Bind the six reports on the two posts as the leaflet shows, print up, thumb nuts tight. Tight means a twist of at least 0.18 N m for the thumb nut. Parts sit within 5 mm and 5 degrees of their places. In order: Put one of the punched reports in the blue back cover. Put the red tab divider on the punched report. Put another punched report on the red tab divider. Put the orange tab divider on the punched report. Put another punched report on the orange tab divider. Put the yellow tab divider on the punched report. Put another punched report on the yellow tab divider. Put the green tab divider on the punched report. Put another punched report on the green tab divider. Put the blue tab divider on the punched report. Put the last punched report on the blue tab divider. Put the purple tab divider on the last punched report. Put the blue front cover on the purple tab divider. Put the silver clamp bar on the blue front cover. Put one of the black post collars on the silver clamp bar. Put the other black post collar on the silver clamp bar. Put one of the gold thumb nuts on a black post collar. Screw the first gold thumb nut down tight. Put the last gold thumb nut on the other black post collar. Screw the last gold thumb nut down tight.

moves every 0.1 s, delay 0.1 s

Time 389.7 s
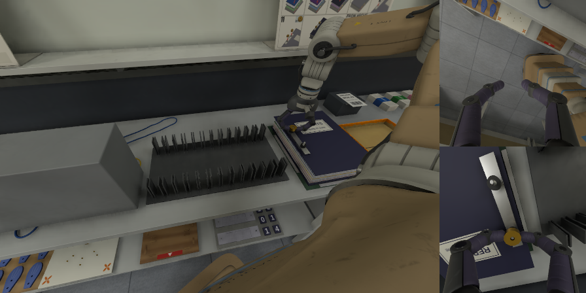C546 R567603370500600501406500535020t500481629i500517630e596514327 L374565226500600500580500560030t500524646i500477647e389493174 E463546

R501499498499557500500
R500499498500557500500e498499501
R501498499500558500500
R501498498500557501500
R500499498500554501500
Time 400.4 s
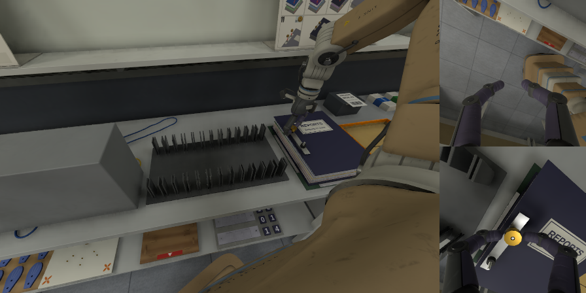C546 R567603370500600500573500568031t500476630i500524631e579496325 L374565226500600500580500560030t500524646i500477647e389493174 E463546

R500499499501526500500t500504500i500495500
R500498499500546500500t500503500i500495500
R500498499499554500500t500500499i500496498
R500499499500557500500t500504496i500489494
R500499499500558500500t500509494i500483490
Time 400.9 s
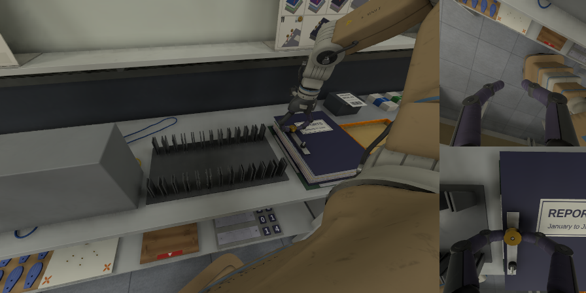C546 R567604370500600500600500494022t500480630i500518631e584499325 L374565226500600500580500560030t500524646i500477647e389493174 E463546

R500498499500556500500t500510494i500483490
R500498499500557500500t500511495i500482491
R499498499500558500500
R500497499500556500500
R500498499500557500500
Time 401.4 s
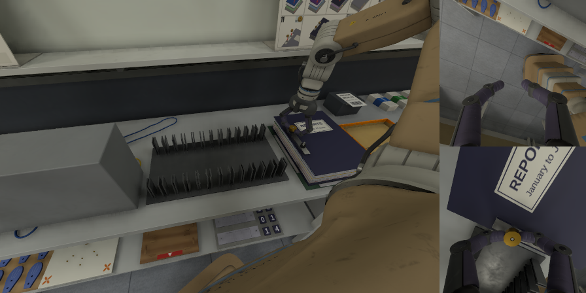C546 R567604369500600500544500410020t500481630i500517630e589504326 L374565226500600500580500560030t500524646i500477647e389493174 E463546

R500498499500558500500
R500498499500557500500
R500498499500557500500
R500498499499557500500
R500498499499558500500
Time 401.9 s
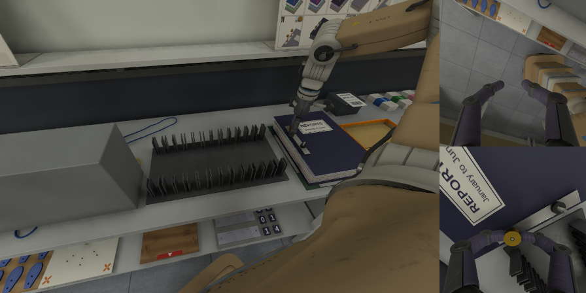C546 R567604370500600500441500420020t500481630i500517630e593510327 L374565226500600500580500560030t500524646i500477647e389493174 E463546

R501498499500556500500
R501498499500558500500
R501498499500557500500
R501498499500557500500
R501498499500556500500e500502501
